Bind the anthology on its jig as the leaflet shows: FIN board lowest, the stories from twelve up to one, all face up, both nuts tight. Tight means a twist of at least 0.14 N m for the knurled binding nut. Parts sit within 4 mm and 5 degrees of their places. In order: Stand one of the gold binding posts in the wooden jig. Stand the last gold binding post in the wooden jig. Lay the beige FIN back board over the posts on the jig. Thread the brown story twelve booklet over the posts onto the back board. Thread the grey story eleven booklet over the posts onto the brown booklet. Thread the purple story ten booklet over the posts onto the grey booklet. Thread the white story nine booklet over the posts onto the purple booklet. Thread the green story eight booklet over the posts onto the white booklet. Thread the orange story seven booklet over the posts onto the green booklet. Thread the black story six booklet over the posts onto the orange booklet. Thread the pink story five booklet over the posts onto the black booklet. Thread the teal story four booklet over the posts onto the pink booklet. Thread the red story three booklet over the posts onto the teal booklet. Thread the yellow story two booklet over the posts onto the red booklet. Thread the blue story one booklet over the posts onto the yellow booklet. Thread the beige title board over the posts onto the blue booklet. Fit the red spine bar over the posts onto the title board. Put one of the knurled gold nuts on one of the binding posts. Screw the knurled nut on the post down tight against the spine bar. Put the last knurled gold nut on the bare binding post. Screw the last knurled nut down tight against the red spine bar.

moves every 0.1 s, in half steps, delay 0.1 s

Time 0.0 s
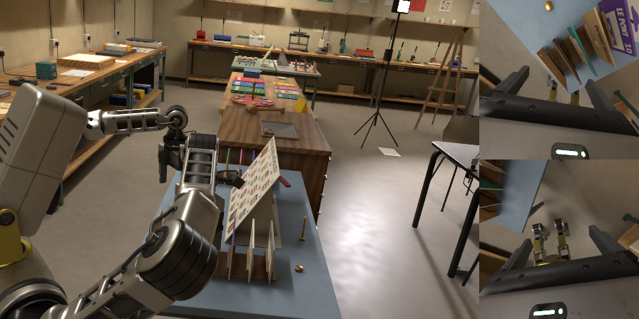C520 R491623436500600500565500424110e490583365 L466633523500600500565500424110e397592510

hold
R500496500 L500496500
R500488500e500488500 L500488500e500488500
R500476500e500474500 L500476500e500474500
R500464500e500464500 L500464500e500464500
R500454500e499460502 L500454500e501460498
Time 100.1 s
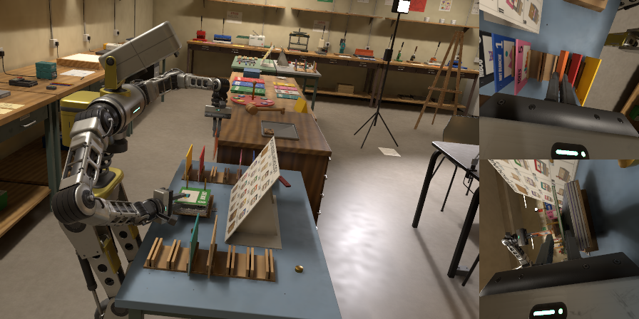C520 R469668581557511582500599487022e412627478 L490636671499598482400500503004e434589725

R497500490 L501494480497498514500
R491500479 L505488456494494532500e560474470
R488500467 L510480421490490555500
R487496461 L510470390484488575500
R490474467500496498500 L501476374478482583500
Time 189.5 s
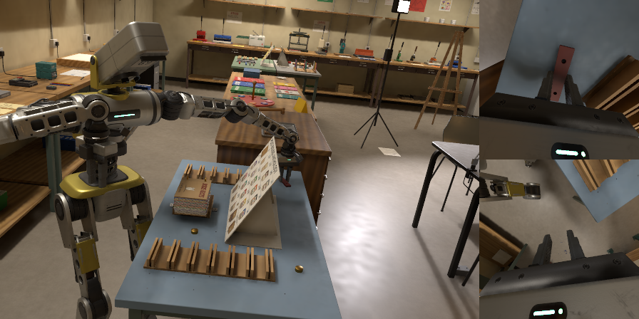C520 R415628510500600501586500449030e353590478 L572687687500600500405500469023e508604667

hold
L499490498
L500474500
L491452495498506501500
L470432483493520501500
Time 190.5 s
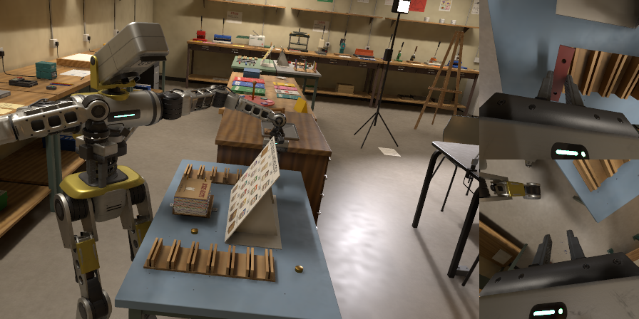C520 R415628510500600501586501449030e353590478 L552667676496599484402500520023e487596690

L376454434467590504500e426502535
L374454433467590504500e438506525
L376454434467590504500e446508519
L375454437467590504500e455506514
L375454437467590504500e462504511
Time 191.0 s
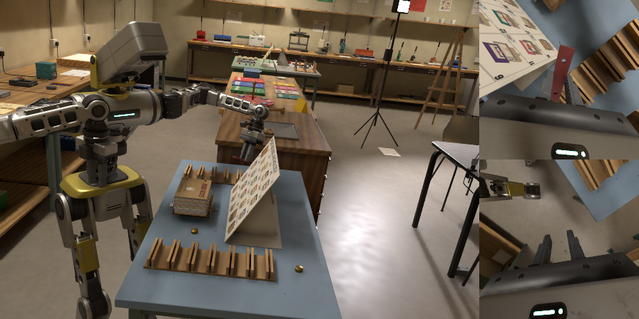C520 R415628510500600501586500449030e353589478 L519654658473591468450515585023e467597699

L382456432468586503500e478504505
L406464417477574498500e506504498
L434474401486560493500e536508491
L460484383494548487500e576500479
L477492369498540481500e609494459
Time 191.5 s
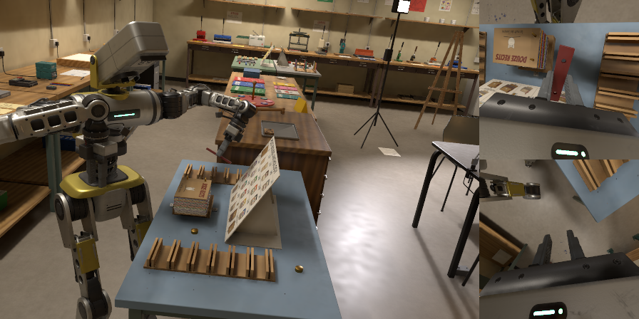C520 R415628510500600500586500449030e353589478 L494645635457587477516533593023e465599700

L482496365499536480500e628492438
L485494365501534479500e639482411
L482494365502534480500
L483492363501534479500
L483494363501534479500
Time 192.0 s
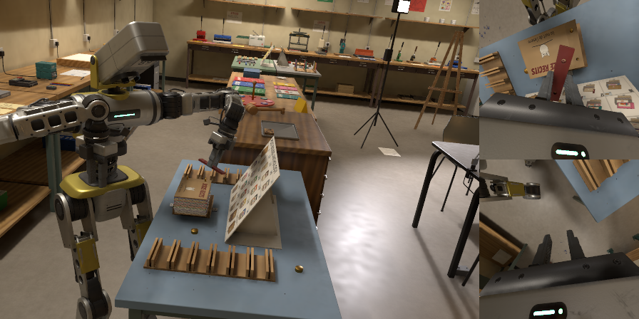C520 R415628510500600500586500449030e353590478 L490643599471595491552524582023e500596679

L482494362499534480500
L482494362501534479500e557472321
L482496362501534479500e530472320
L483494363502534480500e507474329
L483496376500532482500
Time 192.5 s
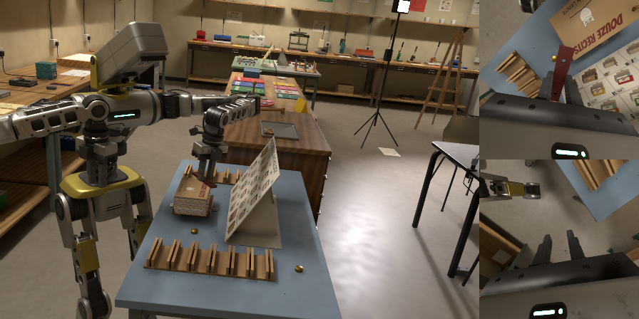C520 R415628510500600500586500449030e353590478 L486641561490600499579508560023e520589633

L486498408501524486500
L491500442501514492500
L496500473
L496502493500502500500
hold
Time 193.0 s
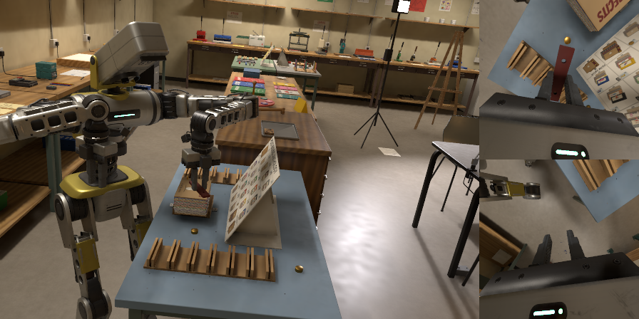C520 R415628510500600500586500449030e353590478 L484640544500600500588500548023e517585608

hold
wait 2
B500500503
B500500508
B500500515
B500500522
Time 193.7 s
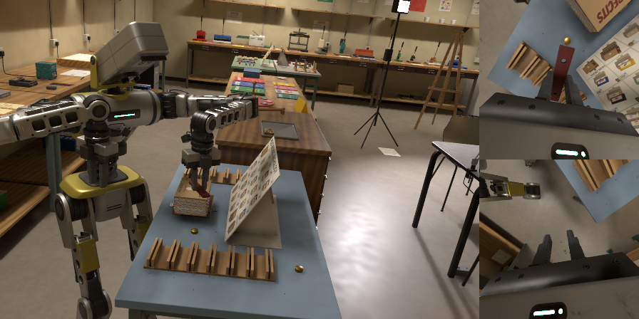C520 R416628510500600501587500450030e354590478 L484640545500600500588500548023e516585609

B499500529
B499500536
R501500502 L501500502 B499500543
B500500549
B500500554
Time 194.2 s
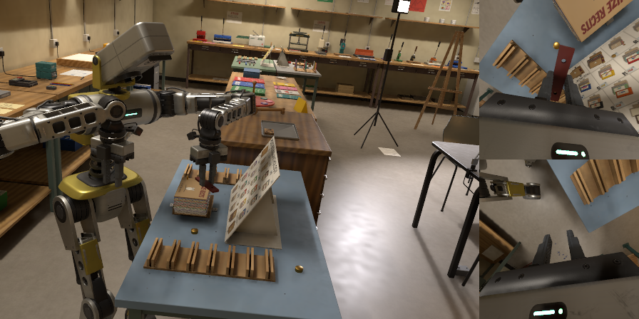C520 R427628513500600501592500461030e369590474 L490640556500600500581500559023e514585624

B499500559
B499500564
B499500568
B499500572
B499500575
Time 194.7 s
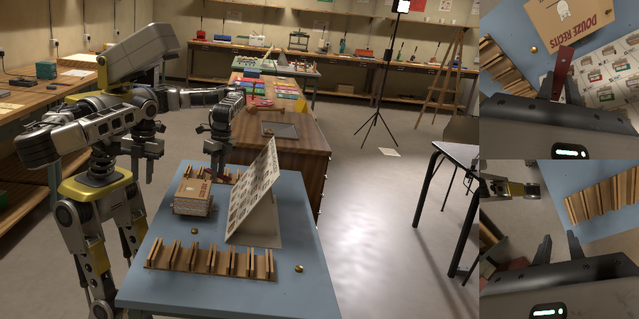C520 R446628523500600500599500484030e399590471 L497640579500600500565500576023e505585651

L501498502 B499500578
B499500580
B498500581
B498500582
R500500500 L498500500 B499500582
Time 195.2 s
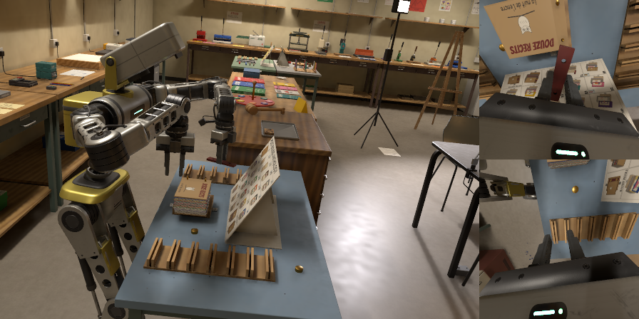C520 R466628542499600500599501514030e437590478 L498640611500600500539500592023e484585682

B499500581
B499500580
B499500579
B499499576
B499500573
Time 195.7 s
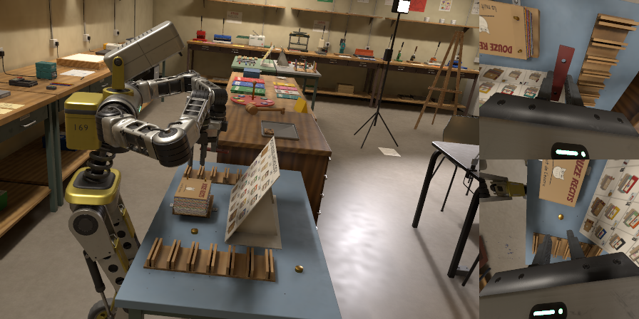C520 R480628567499600500590501544030e472590497 L489640642500600500509500600023e453585705

B499500570
L500500500 B499500566
B499500561
B499500556
B499500550
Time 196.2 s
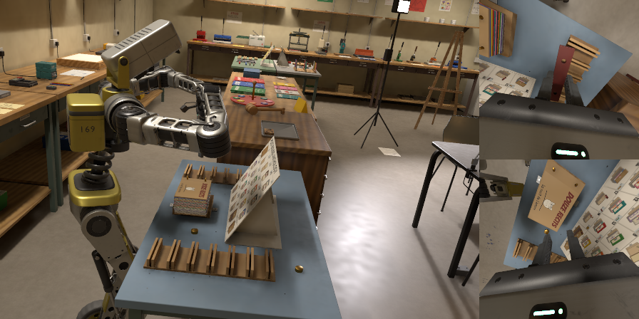C520 R485628590499600500575501566030e495590520 L474640665500600500482500598023e423585716

B500500544
L501500498 B500500538
B499500532
B499500525
B500500518
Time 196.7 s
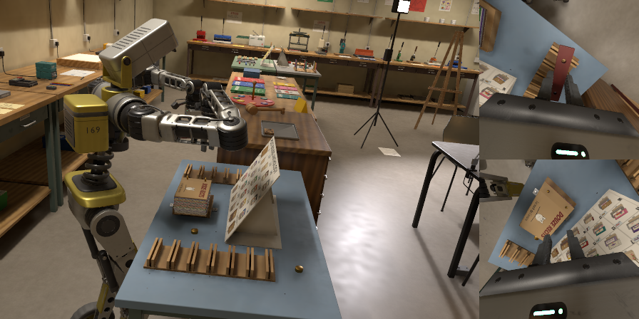C520 R485628605499600500563501577030e507590538 L462640677500600500467500594023e403585719

R500500497 L501500499 B500500510
hold
hold
hold
hold
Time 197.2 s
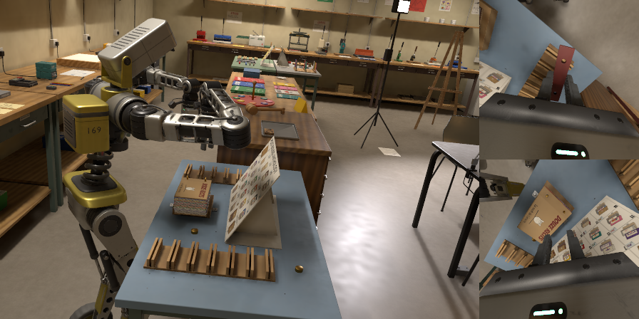C520 R484628607499600500561500580030e509590541 L459640679500600500463500593023e399585719

R508504477500498500515 L505504477500504500500
R517510450500494500500 L512508447500508500500
R532516414500490500500 L522514410500514500500
R541520387500486500500 L529520383500520500500
R547524373500484500500 L530522368500522500500
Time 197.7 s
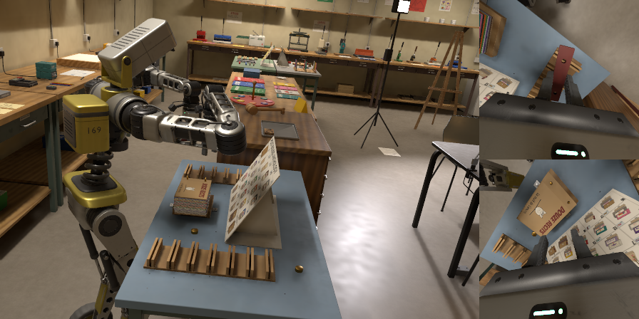C520 R488630597500600500557500582045e503592528 L462642668500600500469500595023e408586715

R547524370500484500500 L530522365499522499500
R547524370499484499500 L531522366499522499500
R548524369499484499500e381500419 L532522365499522499500
R548524369500484500500e388504440 L530524365499522499500
R548522369500484500500e404504458 L528526372499520499500
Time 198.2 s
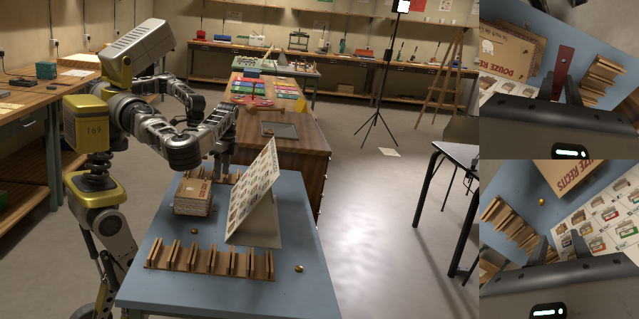C520 R501637561499600500544500590045e472594496 L470648631499600500490500600023e433589692

R548522369499484499500e423500473 L523528400500516497500
R551526374499484499500e446498484 L518530435499510499500
R563534394499484499500e484498496 L509520470499506499500
R580544419499484499500e518500504 L504506493
R599556451499482499500e561502517 L501500501500500500500
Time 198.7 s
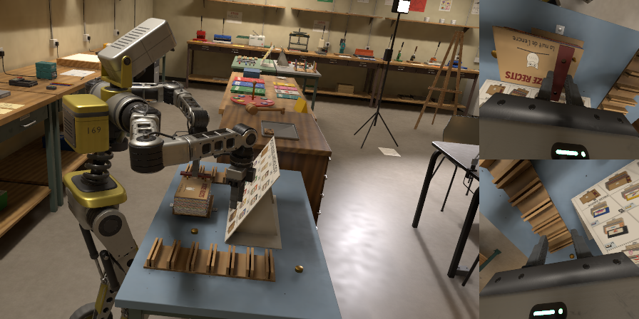C520 R516644526499600500530500595045e454594490 L475655607500600500503500600023e442593671

R615566475499482499500e590504531
R624572486499482499500e603506546
R621572489500482497500
R612566491500484497500
R605558492499484499500
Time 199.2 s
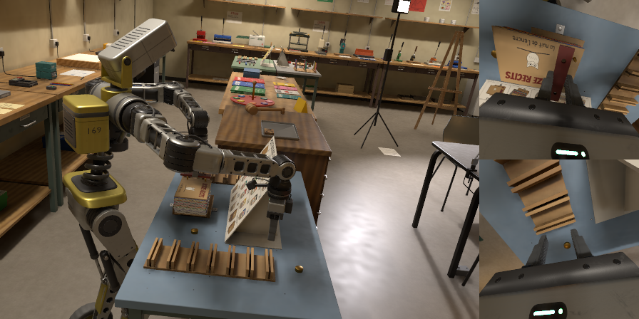C520 R546662517499600500514500599045e477595499 L476655607500600500503500600023e442593671

R588550495499486499500
R568538499500490497500
R544524500500494497500
R520510505
hold
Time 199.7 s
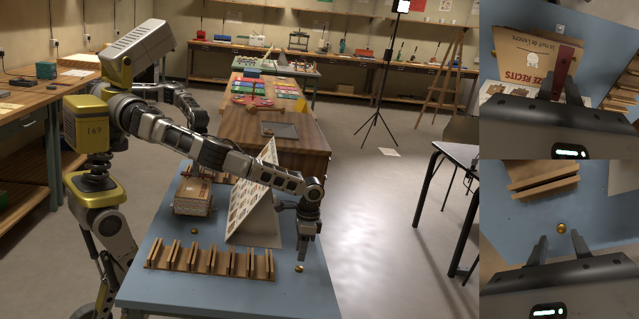C520 R566674514499600500504500600045e496601517 L476655607500600500503500600023e442593671

hold
hold
hold
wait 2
L502502507
L502504516
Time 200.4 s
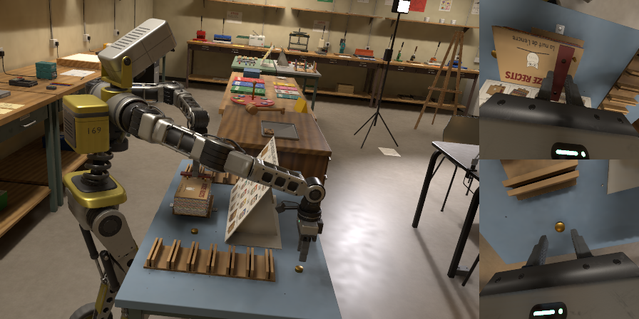C520 R567674515500600500503500600045e497601518 L476655607500600500503500600023e442593671

L502506524
L503506528
L503508520
L502508510500498500500
L500512503
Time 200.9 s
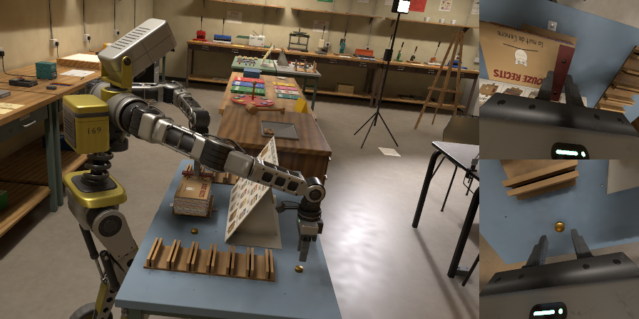C520 R567674515500600500503500600045e497601518 L476657613500600500503500600023e441594675

L500516500
L500518500
L500518500
L500516500
L500510500
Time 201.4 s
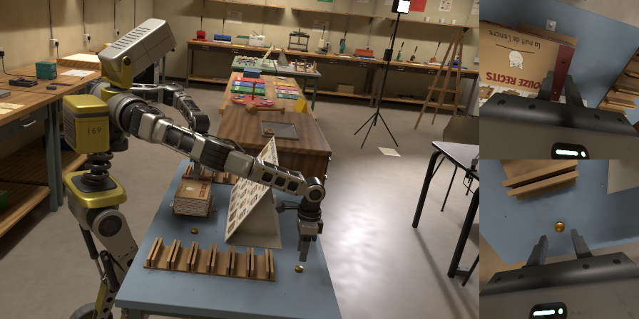C520 R567674515500600500503500600045e497601518 L476661613500600500502500600023e441596675

L500504500
hold
hold
R500508500
R501516501
R501526501
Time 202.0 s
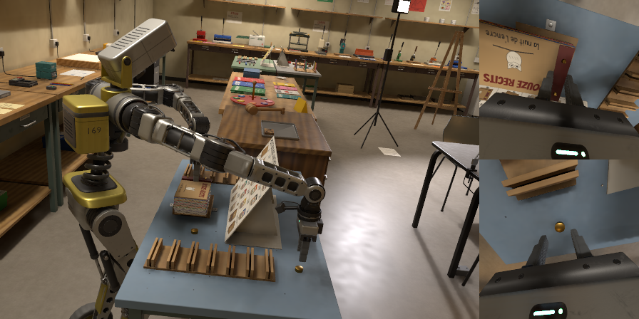C520 R567675515500600500503500600045e497601518 L476662613500600500502500600023e441597675

R500536500
R501542501
R501540501
R501530501
R500518500
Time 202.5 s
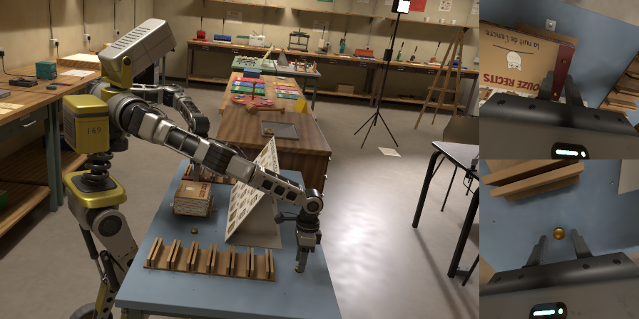C520 R567685515500600500503500600045e499606522 L476662613500600500503500600023e441597675

hold
R501502499
hold
hold
hold
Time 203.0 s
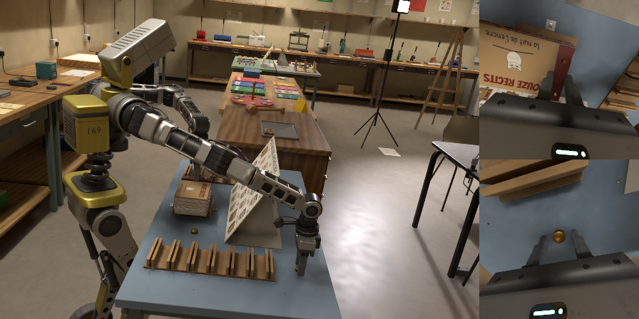C520 R567687515500600500503500600045e500607523 L476662613500600500503500600023e441597675

R499500501500500500460 L500502500500500500517
R500500500500500500460
R500500500500500500463
R500500500
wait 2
R500490500 L500490500
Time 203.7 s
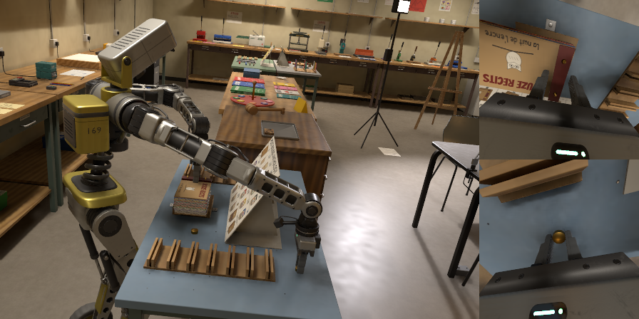C520 R567687515500600500503500600024e500607523 L476663613500600500503500600040e441597675

R500472500 L500474500
R487450502 L493460510500498500500
R468428505500496500500 L484448529500492500500
R445424505500492500500 L471452553500486500500
R422438509501490501500 L459474572500480500500
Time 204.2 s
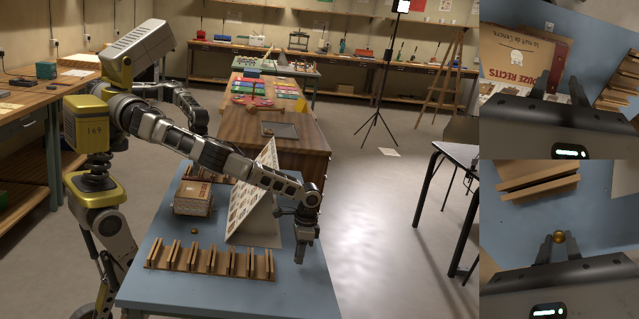C520 R564677516500600499502501600024e495601515 L475654616500600500500500600040e440592679

R410452510501488501500 L452492584500478500500
R397452512501486501500 L444496599500474500500
R381446514501484501500 L436496613501468501500
R372442516501484501500 L430496622500466503500
R372442516500482503500 L429496623500466503500e385492592
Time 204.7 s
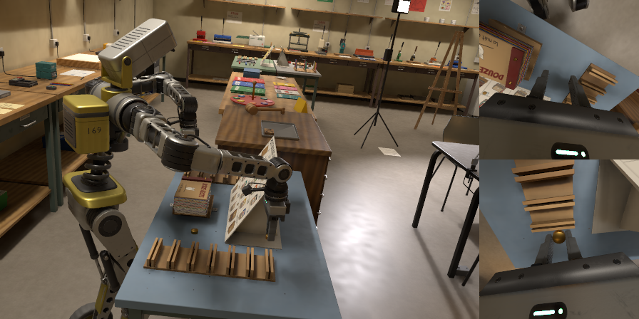C520 R538661519501600500490500599024e470594495 L461650641501600500476500597040e424589703

R387450525500472503500e413490475 L430498622501466501500e376492578
R406460540500458503500e436498486 L430498622501466501500e367498564
R436472561500436503500e474500495 L432498623501468501500e357500551
R464484579500416503500e518502504 L432496623501468501500
R478492590502406504500e543504508 L432496623501466501500
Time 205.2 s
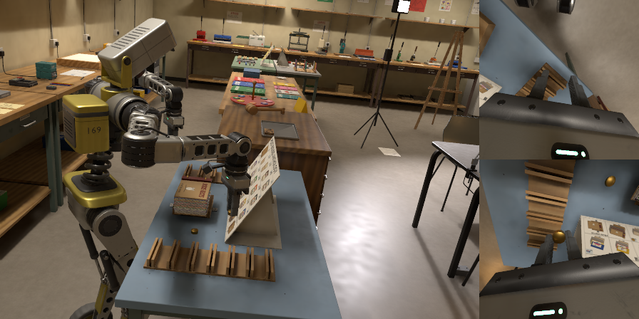C520 R510648528501600499455501590024e449591489 L441649675501600500447501585040e388588723

R484494592501404501500e555504514 L432498623501466501500
R484494592501404501500e564510517 L429498623500466500500
R484492592501404501500 L429496623500466500500
R484492592500404500500 L439496610501470501500
R482494591500404500500 L451500592500476503500
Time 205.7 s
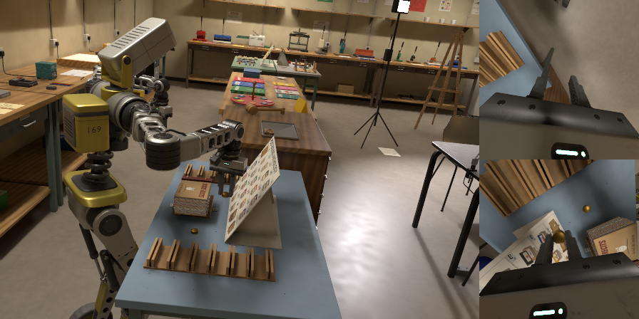C520 R505646553500600500402500519024e465593493 L422648708501600499422501563040e351591723

R484494592501404501500 L469500559501484501500
R484494592501404501500 L486500526
R482492591500404500500 L496500507
R482492591500404500500
R484494589501404501500
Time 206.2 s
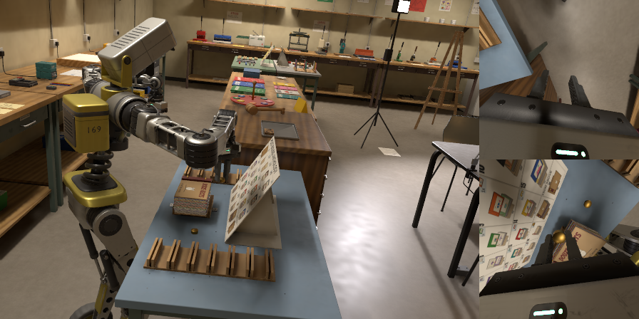C520 R500644579500600500427500432024e489595508 L414648722501600500415500553040e342593720

R483494587501408501500e564502583
R487494571500426500500e548496571
R493494548500450500500
R496498524501474501500
R499500507
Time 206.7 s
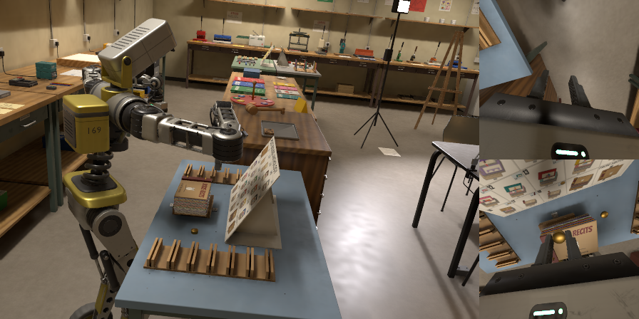C520 R496643600500600499493499400024e504596528 L414648722500600500415500553040e342593720

hold
hold
B500500498
B499500491
B498500479
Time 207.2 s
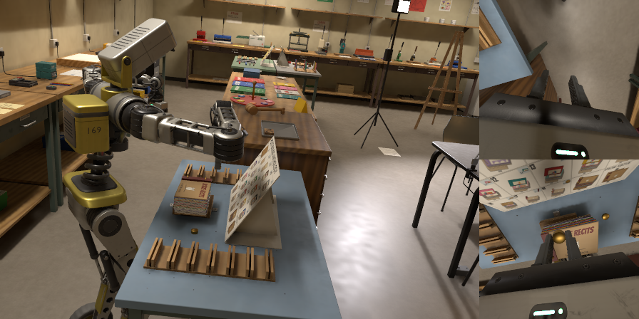C520 R496643600500600500496500400024e504596529 L415648722500600500415500553040e342593720

B497500466
R500500497 L503500500 B497500455
B496500445
B495500437
B494501431
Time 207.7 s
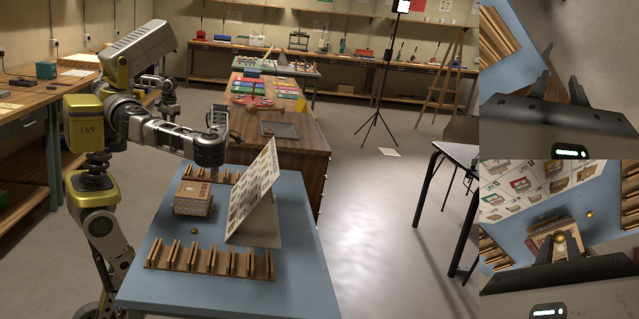C520 R493643582500600500480500402024e491596513 L434648716500600500425500566040e359593725

B494501428
L500500500 B495500426
B495500426
R501500498 B494500428
B494501433
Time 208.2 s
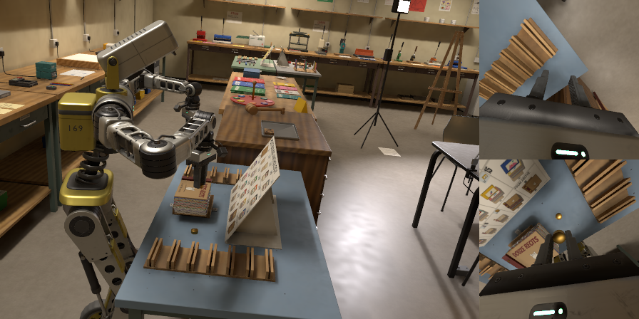C520 R482643553500600500453500412024e461596488 L462648698500600500447500585040e393593729

L500500500500500500500 B495501441
L500500500 B496500449
B497500459
R500500500 B498500470
L500500504 B499500483
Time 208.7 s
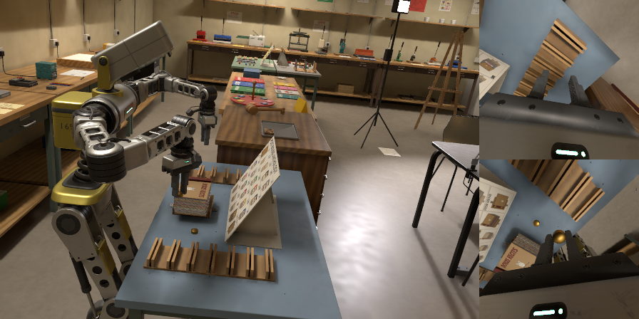C520 R469643536500600501436500423024e433596475 L478648682500600500465500594040e419593725

R502500504 L500500504
R502500502
hold
hold
R504502518500488500500
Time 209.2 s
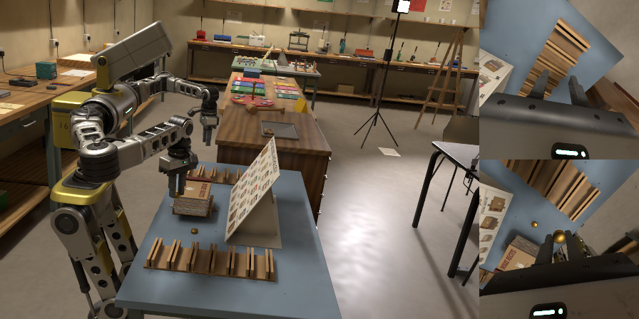C520 R468643535500600500435500424024e430596474 L479648681500600500466500594040e422593724

R510504545500470500500
R519506580500448500500
R524508607500430500500
R527508621500422500500
R529508625502418498500e593502599
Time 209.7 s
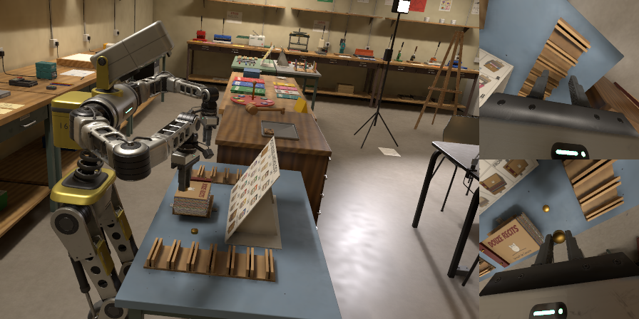C520 R472644554499600500475500403024e446597484 L480648680500600500467500594040e422593724

R529510625502416498500e581500606
R528510627500416498500e570500613
R528508627500416500500
R529508625502418500500
R529510623502420498500
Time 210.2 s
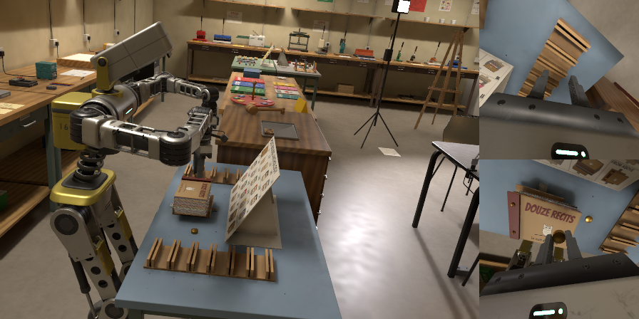C520 R480647589499600499552500415024e468598515 L479648680500600500467500594040e422594724

R527510615502424498500
R520506588502442498500
R513502555502462498500
R508500525500482498500
R503500506500494500500
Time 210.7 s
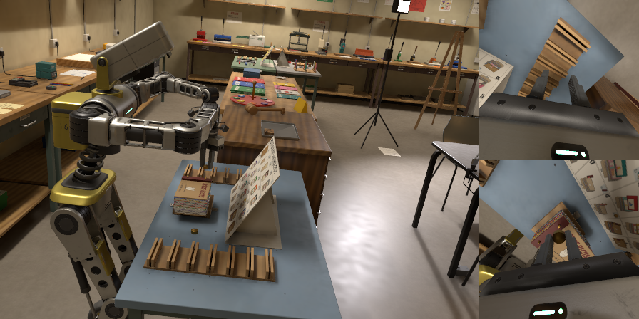C520 R485649613500600500589500454024e472598542 L479648680500600500467500594040e422594724

hold
hold
hold
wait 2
R500508498
R500516498
